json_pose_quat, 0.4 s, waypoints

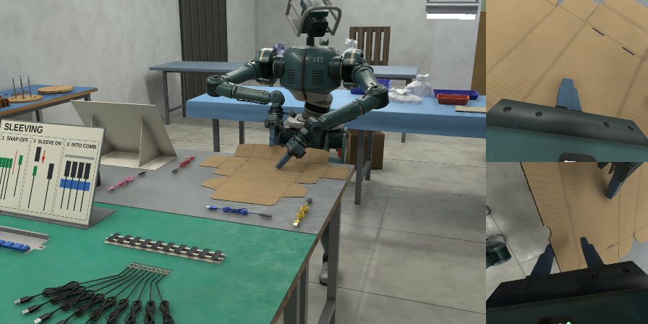R 411 -58 857, 43 6 -90, 90 2 43, 51. L 566 17 819, 31 -59 -75, -90 -43 -3, 0. Base. Camera 2350 580 1436, -88 -36 -31, -37 93 -2
{"right": {"position": [0.411, -0.058, 0.857], "rotation": [0.136, 0.678, 0.701, 0.174], "gripper": 0.051}, "left": {"position": [0.566, 0.017, 0.819], "rotation": [0.177, 0.789, -0.503, 0.307], "gripper": 0.000}, "base": [0.000, 0.000, 0.000]}

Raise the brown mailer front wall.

{"right": {"position": [0.428, -0.057, 0.861], "rotation": [0.120, 0.692, 0.701, 0.122], "gripper": 0.011}, "left": {"position": [0.562, 0.017, 0.810], "rotation": [0.178, 0.791, -0.505, 0.295]}}
